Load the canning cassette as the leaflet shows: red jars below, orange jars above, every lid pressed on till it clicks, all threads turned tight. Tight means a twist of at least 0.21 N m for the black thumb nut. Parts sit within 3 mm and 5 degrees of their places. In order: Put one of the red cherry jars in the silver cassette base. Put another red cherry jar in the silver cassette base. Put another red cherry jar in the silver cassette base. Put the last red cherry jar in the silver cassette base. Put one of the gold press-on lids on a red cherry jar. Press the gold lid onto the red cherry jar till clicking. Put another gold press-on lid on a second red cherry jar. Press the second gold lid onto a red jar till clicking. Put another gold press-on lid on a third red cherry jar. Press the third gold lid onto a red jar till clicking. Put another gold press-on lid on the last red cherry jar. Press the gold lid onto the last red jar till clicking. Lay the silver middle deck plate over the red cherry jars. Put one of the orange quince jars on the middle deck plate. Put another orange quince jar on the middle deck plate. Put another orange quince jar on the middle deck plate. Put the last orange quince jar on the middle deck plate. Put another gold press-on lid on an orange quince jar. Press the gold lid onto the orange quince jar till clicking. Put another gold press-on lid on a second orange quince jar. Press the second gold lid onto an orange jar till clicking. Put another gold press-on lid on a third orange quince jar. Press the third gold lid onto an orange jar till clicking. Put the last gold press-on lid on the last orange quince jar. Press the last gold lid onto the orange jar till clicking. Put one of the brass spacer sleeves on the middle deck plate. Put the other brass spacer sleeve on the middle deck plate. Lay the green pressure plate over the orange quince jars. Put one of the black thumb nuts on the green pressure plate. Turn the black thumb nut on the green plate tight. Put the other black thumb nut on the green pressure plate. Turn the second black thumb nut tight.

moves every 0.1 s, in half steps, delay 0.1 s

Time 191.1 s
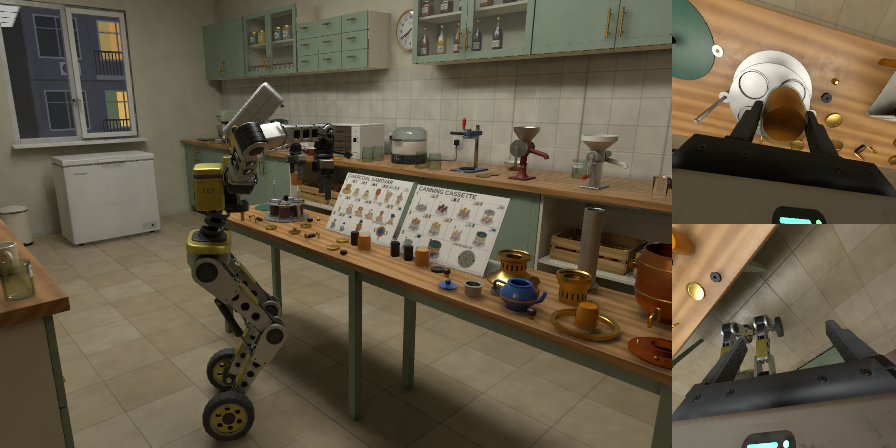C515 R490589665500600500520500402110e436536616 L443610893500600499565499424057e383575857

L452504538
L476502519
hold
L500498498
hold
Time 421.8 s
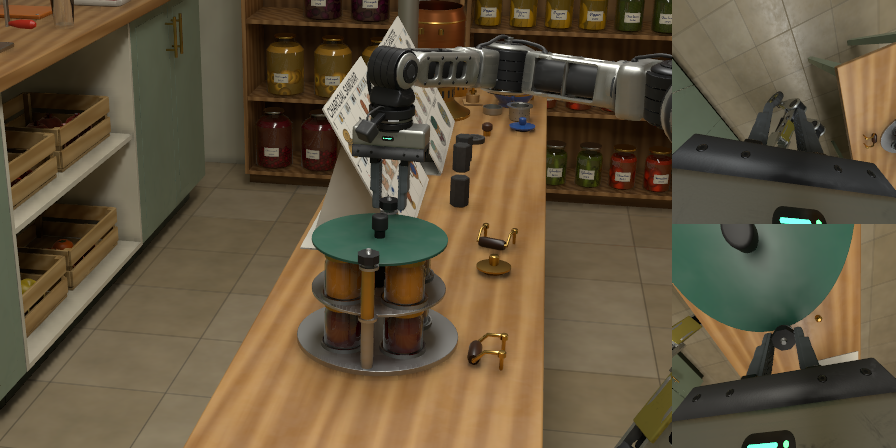C521 R523650659500600500411500546029e573607710 L601628503500600500431500572030e661604480

R497498501500608500500e498496499
R497498501500608500500
R497498501500610500500
R497498501500610500500
R497498501500610500500e498496499
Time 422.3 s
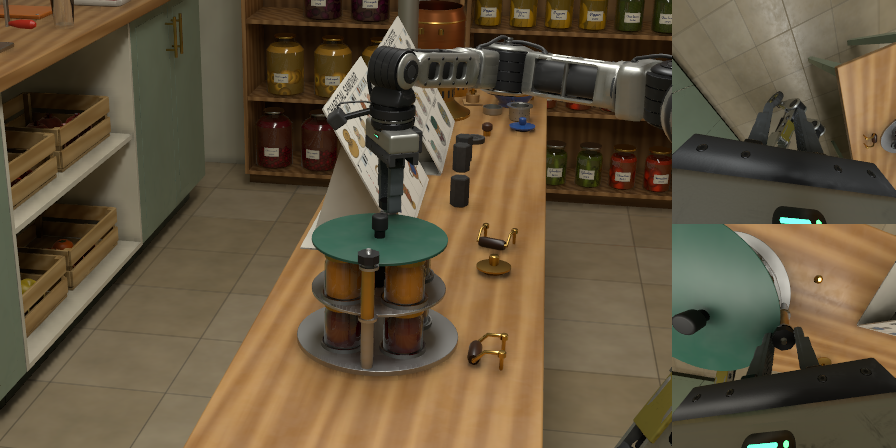C521 R523650659500600500490500600029e573607710 L601628503500600500431500572030e661604480

R497498501500610500500
R497498501500610500500
R497498501500610500500
R497498501500610500500e498496499
R499498502500610500500
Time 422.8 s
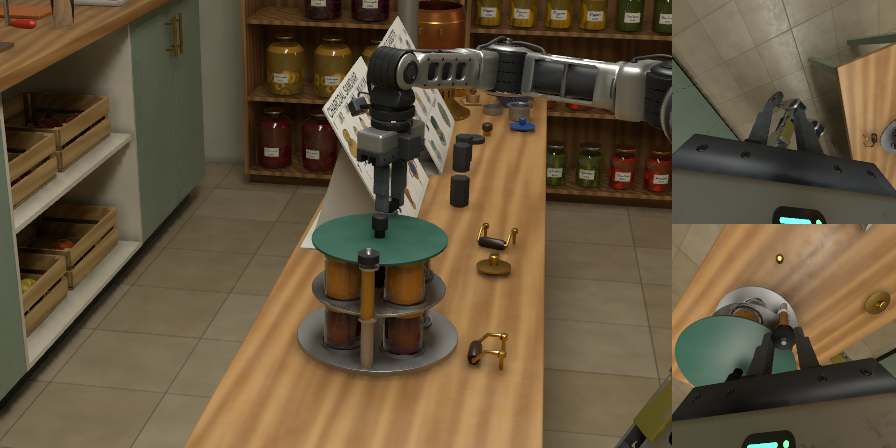C521 R523650659500600500579500561029e572607709 L600628503500600500431500572030e661604480

R498498503500610500500
R498498503500608500500
R499498502500602500500
R499498502500590500500e502494504
R499498502500554500500
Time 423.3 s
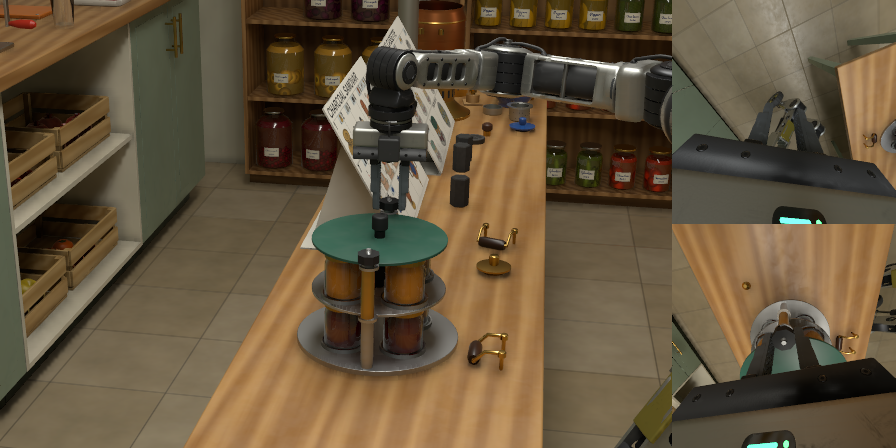C521 R523650659500600500595500470029e572607709 L600628503500600500431500572030e661604480

R499498502500520500500
hold
hold
R499498502500500500512
hold
